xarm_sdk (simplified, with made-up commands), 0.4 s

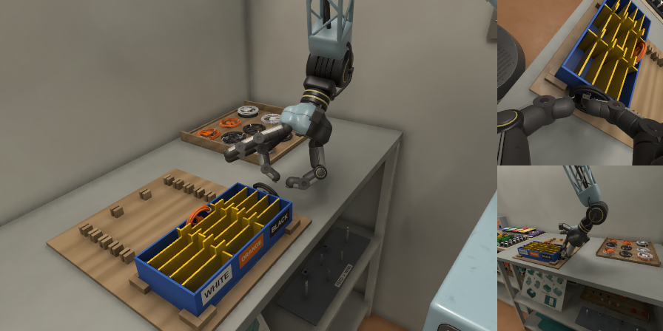R 535 -21 939, -5 68 -73, 79 48 39, 13, tips 0 -19 158, 30 124 157, 0 17 160, -30 123 158. Base. Camera 136 476 1339, 62 -62 -49, -73 -68 -5
arm.set_servo_cartesian([534.6, -21.1, 938.9, 152.1, -34.3, 137.8])
arm.set_gripper_position(73)
arm.move_thumb(0.0, -19.1, 158.4)
arm.move_index(30.3, 124.3, 157.0)
arm.move_middle(0.0, 17.3, 160.1)
arm.move_ring(-30.3, 123.3, 158.3)
base.move(0.0, 0.0, 0.0)

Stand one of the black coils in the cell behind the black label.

arm.set_servo_cartesian([542.7, -12.5, 954.3, 152.5, -23.9, 151.7])
arm.set_gripper_position(71)
arm.move_thumb(0.0, -18.8, 158.3)
arm.move_index(30.3, 124.2, 157.2)
arm.move_middle(0.0, 17.2, 160.2)
arm.move_ring(-30.3, 125.3, 156.3)
